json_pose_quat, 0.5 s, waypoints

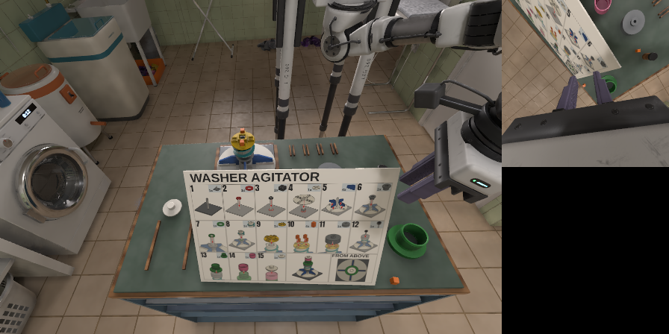R 795 -33 305, -12 -23 -97, -90 44 0, 28. Base. Camera 996 -269 627, -62 -5 -78, 0 100 -7
{"arm": {"position": [0.795, -0.033, 0.305], "rotation": [0.112, 0.525, -0.841, 0.070], "gripper": 0.028}, "base": [0.000, 0.000, 0.000]}

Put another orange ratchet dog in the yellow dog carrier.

{"arm": {"position": [0.859, 0.029, 0.135], "rotation": [0.102, 0.622, -0.772, 0.083]}}
